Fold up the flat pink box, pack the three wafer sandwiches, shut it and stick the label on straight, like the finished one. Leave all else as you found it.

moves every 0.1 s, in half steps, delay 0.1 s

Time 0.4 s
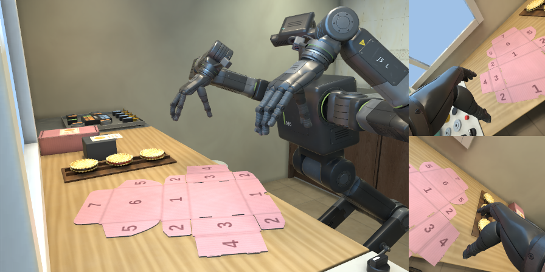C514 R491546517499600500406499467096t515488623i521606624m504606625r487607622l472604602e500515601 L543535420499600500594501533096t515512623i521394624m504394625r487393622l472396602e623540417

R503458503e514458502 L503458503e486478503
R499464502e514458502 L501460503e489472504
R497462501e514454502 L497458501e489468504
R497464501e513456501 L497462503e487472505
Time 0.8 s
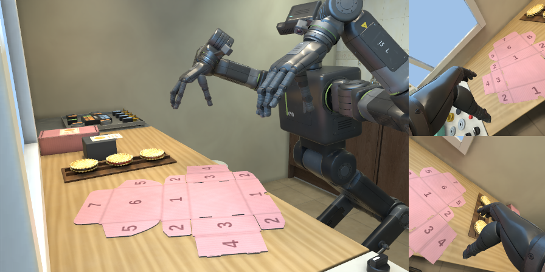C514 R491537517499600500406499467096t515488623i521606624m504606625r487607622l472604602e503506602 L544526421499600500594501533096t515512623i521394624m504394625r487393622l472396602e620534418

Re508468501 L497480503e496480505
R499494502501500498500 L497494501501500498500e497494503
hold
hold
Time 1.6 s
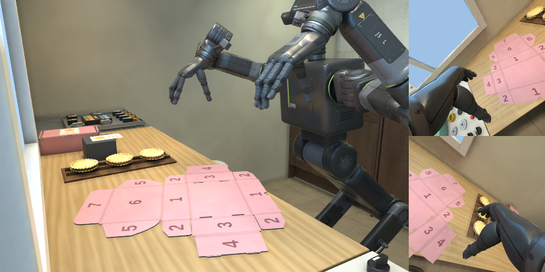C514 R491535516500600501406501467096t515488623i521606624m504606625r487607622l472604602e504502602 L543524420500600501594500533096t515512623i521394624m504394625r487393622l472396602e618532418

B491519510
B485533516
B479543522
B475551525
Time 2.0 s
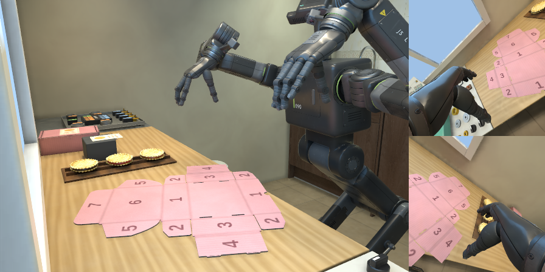C514 R501536503501600500407501463096t515488623i521606624m504606625r487607622l472604602e512502588 L557524409500600500593500537096t515512623i521394624m504394625r487393622l472396602e634532410

B473554527
B474553527
R495500507 B476548525
L493496510498500499500 B480541521
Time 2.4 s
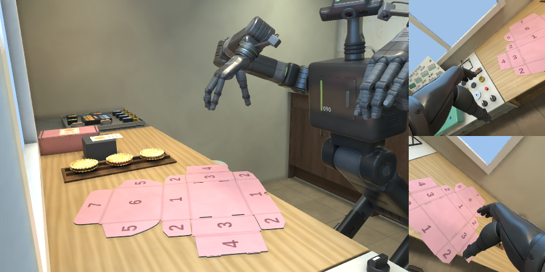C514 R524535477500600501410500456096t515488623i521606624m504606625r487607622l472604602e527502565 L587524388500600501590500544096t515512623i521394624m504394625r487393622l472396602e662532395

B486531515
B492518509
R493500506498500499500
hold
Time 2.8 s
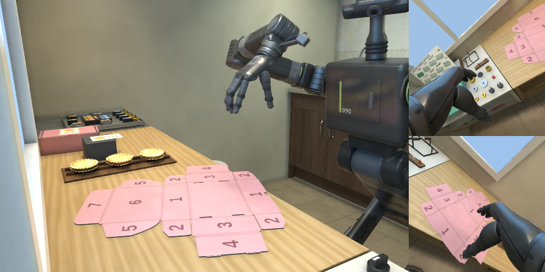C514 R534535468500600501412500453096t515488623i521606624m504606625r487607622l472604602e533502556 L599524381500600500588500547096t515512623i521394624m504394625r487393622l472396602e673532390

hold
hold
hold
hold
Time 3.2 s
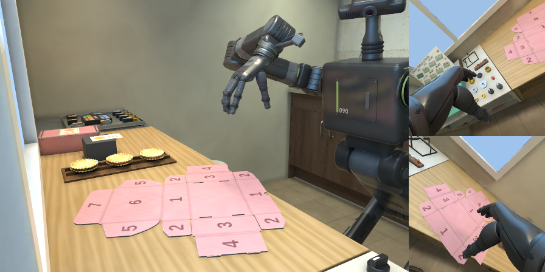C514 R532536469500600500411500453096t515488623i521606624m504606625r487607622l472604602e533502555 L598524381500600500588500547096t515512623i521394624m504394625r487393622l472396602e673532390

hold
R499498506
hold
hold
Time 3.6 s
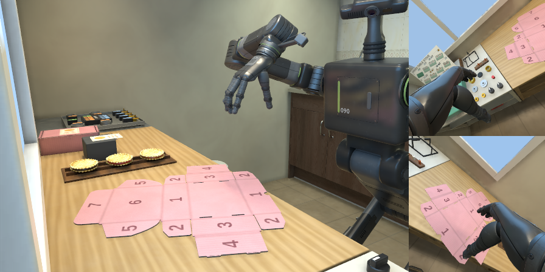C514 R532535469500600500412500453096t515488623i521606624m504606625r487607622l472604602e533502556 L598524381500600500588500547096t515512623i521394624m504394625r487393622l472396602e673532390

hold
hold
R504500502499500497500
R507502499494500493500
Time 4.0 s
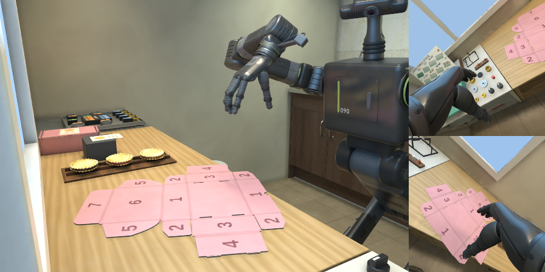C514 R533536468501600500412501453096t515488623i521606624m504606625r487607622l472604602e533502555 L598524381500600500588500547096t515512623i521394624m504394625r487393622l472396602e673532390

R514506493490500487500e498504506
R520510489488502482500e499502502
R526512485484502476500e498504506
R532512481480504470500e496508509
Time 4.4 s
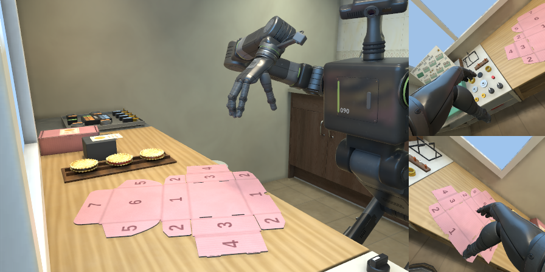C514 R537538465512599493412507454096t515488623i521606624m504606625r487607622l472604602e533504556 L598524381500600500588500547096t515512623i521394624m504394625r487393622l472396602e673532390

R540508478476506464500e497504512
R545508476474508459500e495510511
R551502472471510451500e493514512
R555496469469514441500e493514517
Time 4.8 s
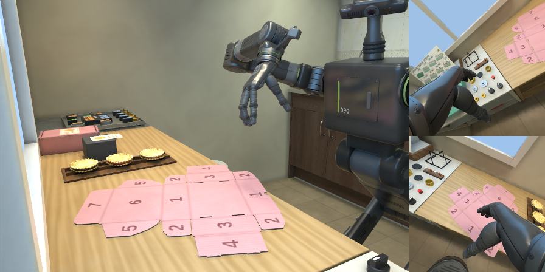C514 R546539459538589475414524456096t515488623i521606624m504606625r487607622l472604602e532505559 L598524381500600500588500547096t515512623i521394624m504394625r487393622l472396602e673532390

R555486469469518435500e494512519
R554474471468522428500e493516521
R549462471466524422500e493518521
R540450472467530414500e492522523
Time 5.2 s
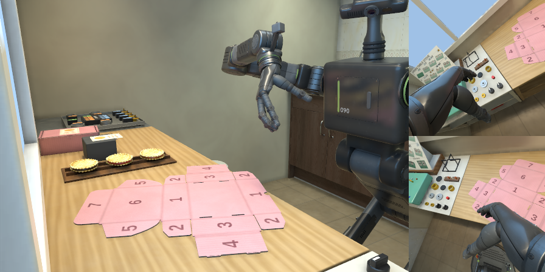C514 R558534452568554451427554459096t515488623i521606624m504606625r487607622l472604602e531508563 L598524381500600500588500547096t515512623i521394624m504394625r487393622l472396602e673532390

R525436472468534406500e493520525
R508426475470538398500e494520524
R488418477473540391500e495516526
R472412479478544378500e497514518
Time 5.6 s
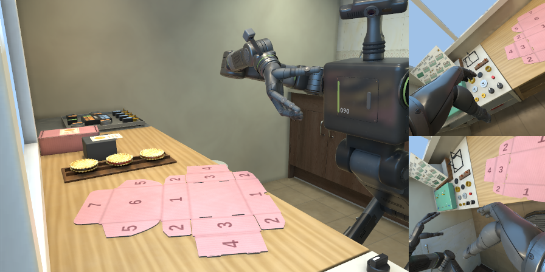C514 R561518445569492428466584458096t515488623i521606624m504606625r487607622l472604602e529512568 L598524381500600500588500547096t515512623i521394624m504394625r487393622l472396602e673532390

R461414479486546366500e498510510
R451424481493542360500e500502500
R437440484496540357500e500500500
R420458488498538353500
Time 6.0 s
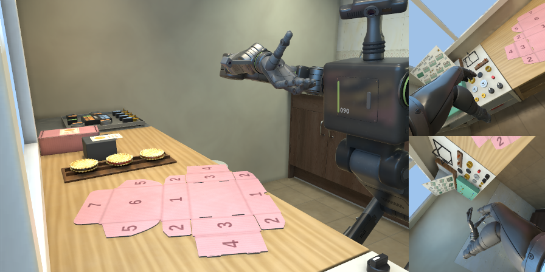C514 R549501440511447416535581453096t515488623i521606624m504606625r487607622l472604602e529512569 L598524381500600500588500547096t515512623i521394624m504394625r487393622l472396602e673532390

R411480495496538351500
R404502500495538348500
R405522507494540352500
R409546515492542355500e501496498
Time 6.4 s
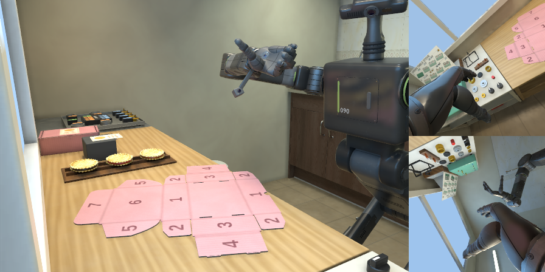C514 R527501439441472424575516436096t515488623i521606624m504606625r487607622l472604602e529513569 L598524381500600500588500547096t515512623i521394624m504394625r487393622l472396602e673532390

R415564525491546359500e502492496
R425576533487550362500e501496498
R437588540487554368500e500498500
R446592551484560376500e500500500
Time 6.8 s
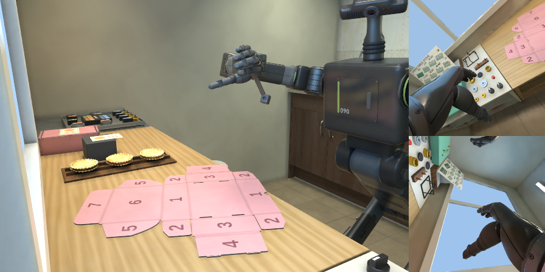C514 R511519445423537448533454418096t515488623i521606624m504606625r487607622l472604602e529512569 L598524381500600500588500547096t515512623i521394624m504394625r487393622l472396602e673532390

R452596566484568384500e499504502
R451586584485572398500e496520514
R454574598490570417500e494534524
R457568606494566432500e495542528
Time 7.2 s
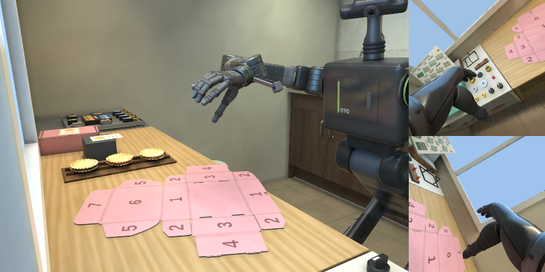C514 R502538461448581473457448426096t515488623i521606624m504606625r487607622l472604602e529516572 L598524381500600500588500547096t515512623i521394624m504394625r487393622l472396602e673532390

R468566610501562442500e496548531
R480560607505556448500e498542530
R491556603505552452500e500538530
R499550600507548457500e502534527
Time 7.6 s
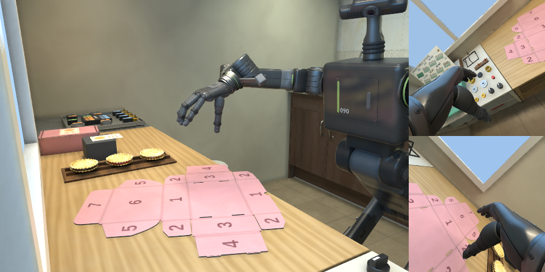C514 R498552482475596490417474451096t515488623i521606624m504606625r487607622l472604602e528524578 L598524381500600500588500547096t515512623i521394624m504394625r487393622l472396602e673532390

R506544592510542461500e502532525
R510538583510536465500e503528523
R513532575511532470500e503524523
R516526565508528475500e504520521
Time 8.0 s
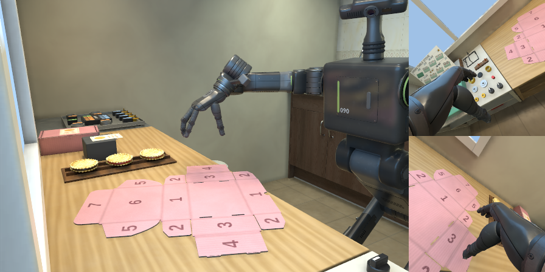C514 R501561499499600500403499475096t515488623i521606624m504606625r487607622l472604602e529530584 L598524381500600500588500547096t515512623i521394624m504394625r487393622l472396602e673532390

R515518556509522480500e504516517
R513514545507518483500e503512512
R511510535506514487500e502510510
R507506525504510491500e501506503
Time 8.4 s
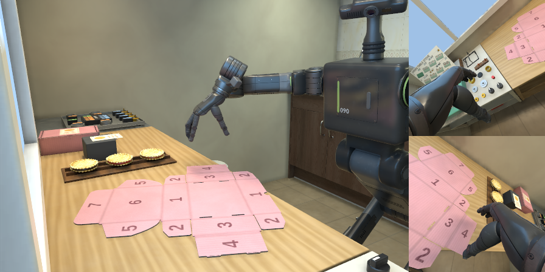C514 R504564509511599504401511488096t515488623i521606624m504606625r487607622l472604602e530533587 L598524381500600500588500547096t515512623i521394624m504394625r487393622l472396602e673532390

R504502515502504494500
hold
hold
hold
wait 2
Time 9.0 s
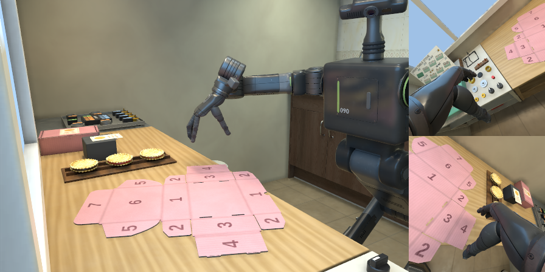C514 R505565510514599505401514490096t515488623i521606624m504606625r487607622l472604602e530533587 L598524381500600500588500547096t515512623i521394624m504394625r487393622l472396602e673532390

R500496504
hold
hold
hold
R497506503t500504501i500497501m500496500r500496500l500497502 L465520511501504498500
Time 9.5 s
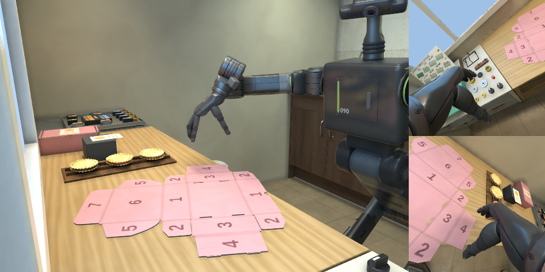C514 R505564511514599505401514490096t515488623i521606624m504606625r487607622l472604602e530533588 L598524381500600500588500547096t515512623i521394624m504394625r487393622l472396602e673532390

R491512501t500509501i500491501m500490500r500491500l500493504 L429542518499508497500
R487518501t500510501i500489501m500488500r500488500l500491504 L405560525500512496500
R487518501t500506500i500495500m500495500r500495500l500496502 L404558522500512496500
R488518502t500504500i500497500m500496500r500496500l500498501 L407556523500512496500
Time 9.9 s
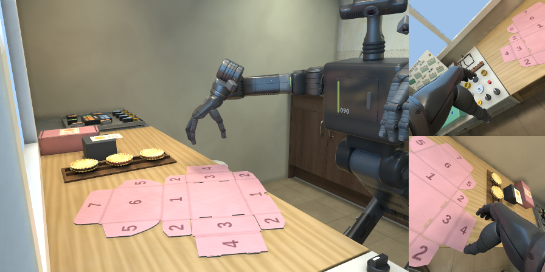C514 R502568510514599505401514490082t515498624i521595626m504595625r488596622l472596606e530535587 L582534384503600500591497541096t515512623i521394624m504394625r487393622l472396602e662537390

R490518502t500508501i500497500l500499501 L409554524499512497500
R490516502t500502500i500498500l501501500 L410554522499510497500
R488516502l501499500 L410556522499510497500
R488516502 L408558522500512496500
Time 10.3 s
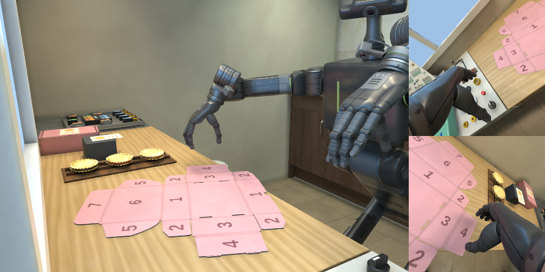C514 R500571510514599505401514490077t515502625i521593626m504594625r488594622l473595607e530536588 L564546388506600500594495534096t515512623i521394624m504394625r487393622l472396602e647542392

R489518500 L407558523500512496500
R489516500t500499500l499502499 L408556522499510497500
R489516500 L408554522501510498500
R490516502 L411554521501512498500
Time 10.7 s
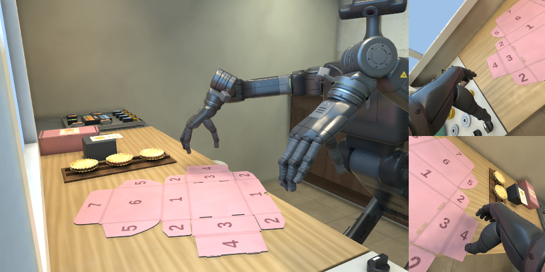C514 R497575510514599505401514490078t515500624i521593626m504593625r488594622l473591608e530538587 L546557392509600500596492526096t515512623i521394624m504394625r487393622l472396602e633545397

R491518501 L408556522499512497500
R489518500 L408556522499512497500
R489516500 L410556522499510497500
R489516500 L410556522499510497500
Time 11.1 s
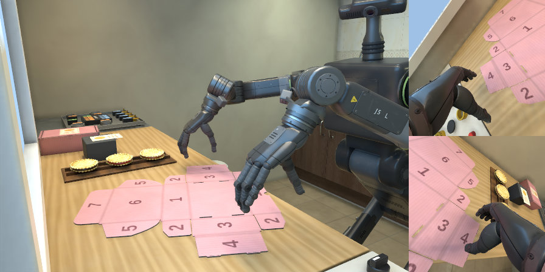C514 R495579510514599505401514490078t515500624i521593626m504593625r488594622l473591608e530540587 L527569396512599499598488518096t515512623i521394624m504394625r487393622l472396602e618547405

R489516500 L409556520499510497500
R489514500 L413550520499510497500
R491512501 L423546517500510500500
R495508502 L447530512500508500500
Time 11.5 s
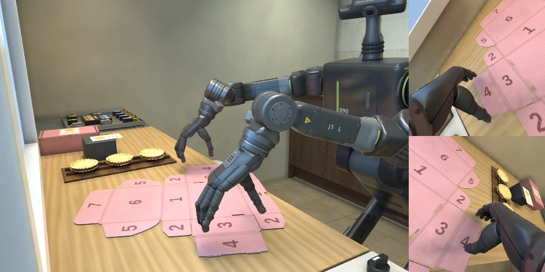C514 R493582510514599505401514490078t515500624i521593626m504593625r488594622l473591608e530541586 L510580400515599499598486511096t515512623i521394624m504394625r487393622l472396602e602543418

R499504502 L474514504
L493500501
hold
R503496499
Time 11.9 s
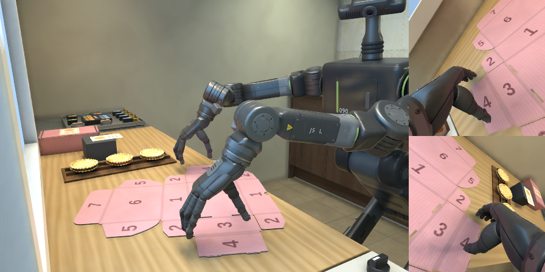C514 R492583510514599505401514490078t515500624i521593626m504593625r488594622l473591608e530541587 L506583401515599498599486509096t515512623i521394624m504394625r487393622l472396602e597541422

hold
hold
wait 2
R503496499 L506496501
R503496497
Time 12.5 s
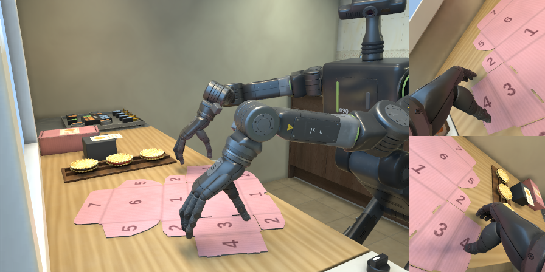C514 R492583510514599505401514490078t515500624i521593626m504593625r488594622l473591608e530541587 L506582401514599498599486510096t515512623i521394624m504394625r487393622l472396602e598541422

hold
hold
hold
R503522499 L503520499
R503544499 L505542498
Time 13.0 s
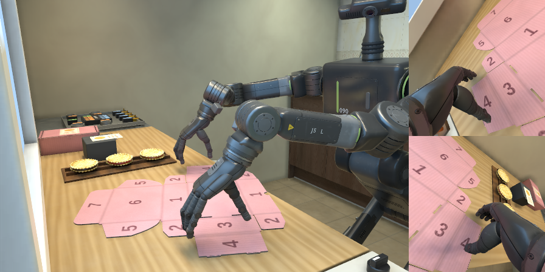C514 R492583509514599504401514490078t515500624i521593626m504593625r488594622l473591608e530542586 L506582401514599498599486510096t515512623i521394624m504394625r487393622l472396602e598542422

R504544500502498501500e503514499 L514544502500498500500
R504524500502496501500 L525524507500494500500
R508506501500492500500 L540508513499490502500e545536461
R510504502500488500500 L553502518500488500500
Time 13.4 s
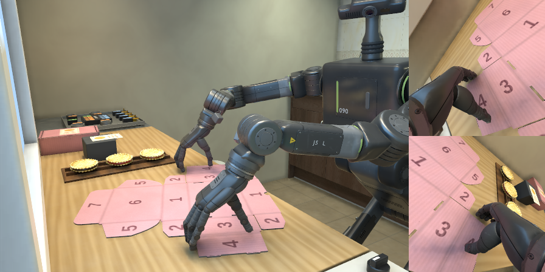C514 R492590509513599505402514489078t515500624i521593625m504593625r488594622l473591608e531544587 L509590401514599498598486512096t515512623i521394624m504393625r487393622l472396602e603549418

R510502502500486500500 L559500521500486500500
R508502501501484498500 L559500519501486498500
R508502501501484498500i501498500 L559500519501486498500
R507502503501484498500 L559500521501486498500
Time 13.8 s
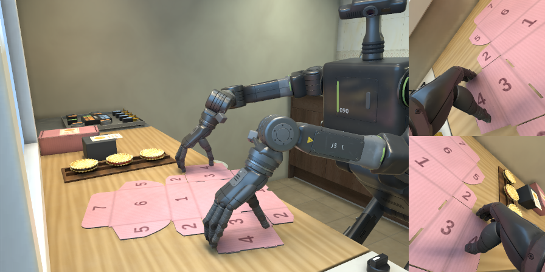C514 R493590510512599507403513479079t515500624i520595625m504594625r488594622l473591608e531544589 L520590405514599499597487521096t515512623i521394624m504393625r487393622l472396602e615556410

R510502502499486497500 L559500521501486498500
R509502504499486497500i501498500 L559500521501486498500m500502501
R510502502501484498500 L559500519501486498500i500501501
R510502502501484498500i500498500 L559500521501486498500
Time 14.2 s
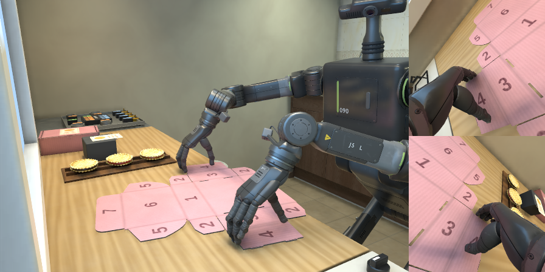C514 R494590510511599507405513470079t515500624i522593625m504594625r488594622l473591608e532544591 L531590409513599500594487531096t515512623i521393624m504393625r487393622l472396602e624560406

R510502502501486498500 L558500518501486498500m500502500
R509502504501486498500i500499501 L558500518501486498500m500502500
R509502504501484498500 L557500520503486499500e537504485
R509502504501484498500i500499501m501499501 L557500520502486496500
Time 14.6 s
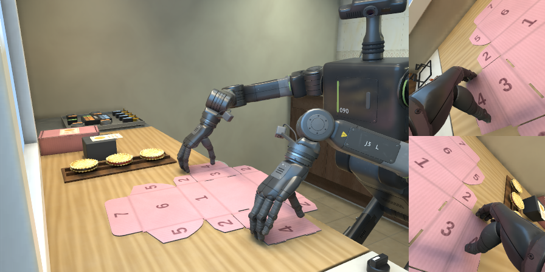C514 R495590511510599509409513461079t515500624i521593625m504594625r488594622l473591608e533544593 L542590413513599501591488540096t515512623i521395625m504394625r487393622l472396602e632562403

R508502501501486498500m500499500 L555500519502486496500
R507502503501488498500 L549500517501488498500
R506504502501492498500 L535500510501492498500
R506504502501494498500i500497500m500501500 L520500504501496498500
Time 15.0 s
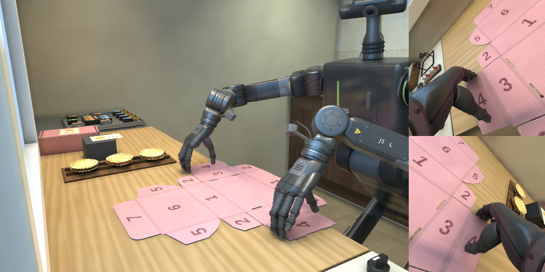C514 R496590511509599509413513453079t515500624i521594626m504593625r488594622l473591608e533544595 L552590417513599503587487547096t515512623i521395625m504394625r487393622l472396602e639563401

Rm500501500 L507500503501498498500i500499499
hold
Li500498499
Ri501496500
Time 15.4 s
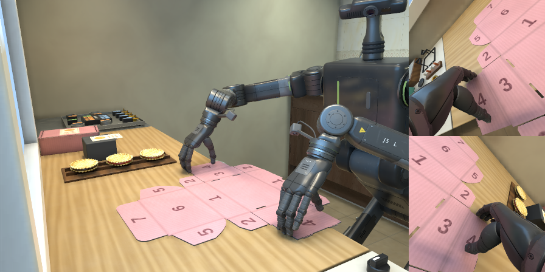C514 R496590511509599509413513452079t515500624i520594625m504593625r488594622l473591608e533544595 L553590417513599503586487549096t515512623i521396625m504394625r487393622l472396602e639563401

Li500497499
R503502499 L499500497i500496499 B499500500
R498502495 L496500494 B497499500
R494502489 L492500488 B493497500
R492502483 L487500484i500501500 B490495500
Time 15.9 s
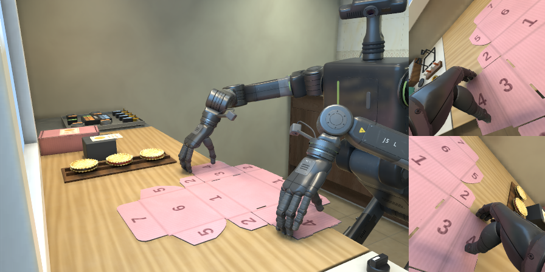C514 R496590511509599510413513452077t515500624i521591625m504593625r488594622l473591608e534544595 L553590417513599503586487548096t515512623i521393624m504395625r487393622l472396602e639563402

R490502483i501500501 L486500481m499499501 B488494500
R490502483 L486500481 B489495500
R489502485 L487500484 B490496500
R493504486i500499500 L488500486 B493497500
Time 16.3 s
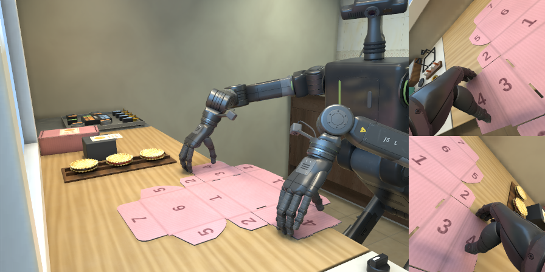C514 R497590512509599510414513451078t515500624i522593626m504594625r488594622l473591608e536544595 L554590418513599503586487549096t515512623i521394624m504392626r487393622l472396602e641562406

R495504491 Lm500502500 B496498500
Ri500499500
hold
hold
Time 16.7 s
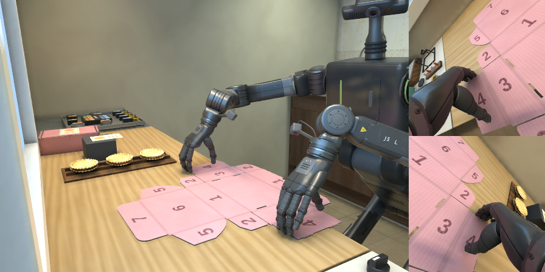C514 R496590511509599510414513451078t515500624i521592626m504594625r488594622l473591608e536544594 L554590418513599503586487549096t515512623i521394624m504393625r487393622l472396602e641562407

Ri500501500
Ri500502500
hold
R504502502i500502500 Lm501501500
Ri500503499
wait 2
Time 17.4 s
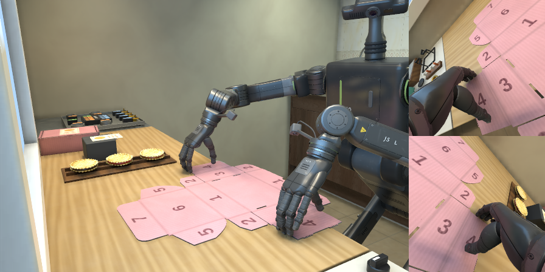C514 R497590511509599510414513451078t515500624i521593625m504594625r488594622l473592608e536544594 L554590417513599503586487549096t515512623i521394624m504394625r487393622l472396602e641562407

R498476499497504497500t500501500i500499500m500499500r500499500l499498501 L501474509500500500500
R490458498493512491500t500507500i500492500m500493500r500493500l499493501 L497454523499502502500
R473454493484528480500t500512500i500486500m500488500r500488500l500488501 L486458557499506506500
R461470490477542468500t500512500i500487500m500488500r500488500l500489500 L480484592499508508500m499499500
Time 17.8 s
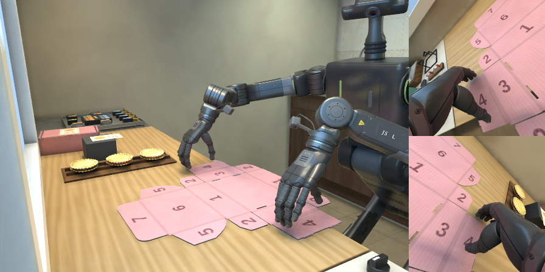C514 R494585510516599504411516458065t515506624i521586625m504587625r488587622l473583610e535542593 L552584422512599503587488547096t515512623i521394624m505394625r487393622l472396602e638561407

R454478487471550461500t500511500i500493500m500488500r500488500l500497499 L475502613498510510500
R452480486469552461500t500504500i500495500m500495500r500495500l500498500 L476506616498510510500
R454482487469552461500t500503500i500496500m500496500r500496500l500499500 L477506614500510511500
R455482487471552461500t500503500m500498500 L478504612500508511500e452518540
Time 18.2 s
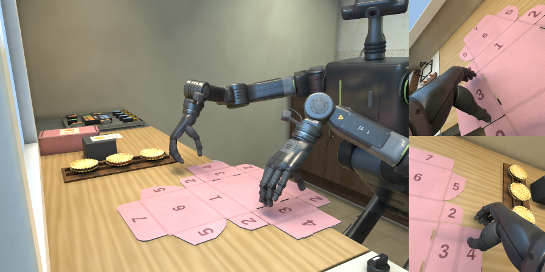C514 R485580506539589474408536485047t515515624i521577625m504577625r488577622l473578609e534543587 L547585444505600501591495542096t515512623i521394624m504394625r487393622l472396602e629566414

R456482486471552461500i500499500 L478504612500508511500e449516543
R456482486471554461500t500512498i500494499m500496499 L477504614499510513500e448516550
R457486484471554461500t500502500i500499500m500499500 L476508612500510511500e449518554
R460488481471554461500t500499500m500501500 L478508603498508510500e455516555
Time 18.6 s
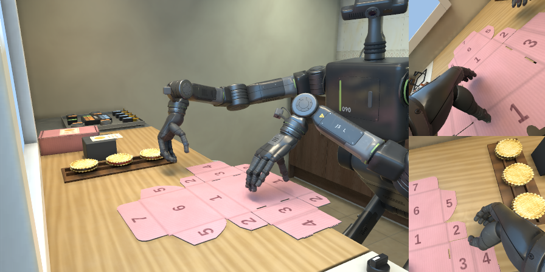C514 R476577502545568443420560508035t515523624i521572625m504573625r488576622l472577609e534543580 L542586467498600500593502536096t515512623i521394624m504394625r487393622l472396602e619569424

R465494476471552461500i500503501 L488518569498506510500e475516537
R467500471469552461500 L498526534495504511500
R472510464471552461500 L506524507493500517500
R475516457471552461500 L510512502488500523500
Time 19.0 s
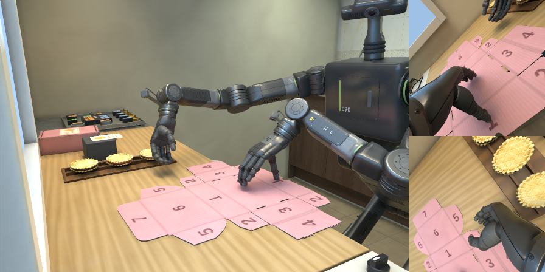C514 R469576495535542416445581518041t515519624i521575626m504575625r488576622l472577609e534545572 L540591476490599497594511533096t515512623i521394624m504394625r487393622l472396602e617572429

R478520454471552461500 L510504502486500529500
R479522452471552461500 L511504505484500528500
R490520448477544468500 L507504503489500521500
R501514442482534475500 L506502501492500514500
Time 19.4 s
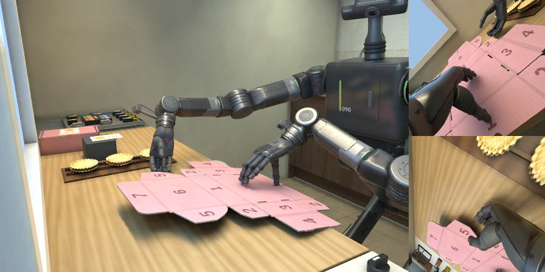C514 R464580485511518402474595515042t515519624i521575626m504575625r488576622l472577609e536549565 L540591477473595487590530531096t515512623i521394624m504394625r487393622l472396602e620575428

R516506437490518487500 L505500498497500507500
R526500433e506502470 L503498499
R531496437e505496472 L498496499502500494500
R529496443e506496470 L494494499506498487500
